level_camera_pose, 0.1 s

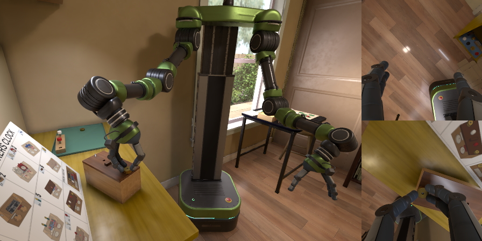R -157 323 456, 0 100 0, -99 0 12, 14, tips 0 -16 145, 12 15 147, -12 15 146. L 548 491 554, -6 97 -23, -97 0 24, 126, tips 0 75 145, 12 -74 147, -12 -74 147. Base. Camera 1258, 1 34 94, 100 -3 0
R461581364500600500401500512014t500500500i500500500m500500500 L637623389494597477403500524126t500500500i500500500m500500500 B500500500

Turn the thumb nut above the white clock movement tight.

R461582364500600500421500561013m500500501 L637623388
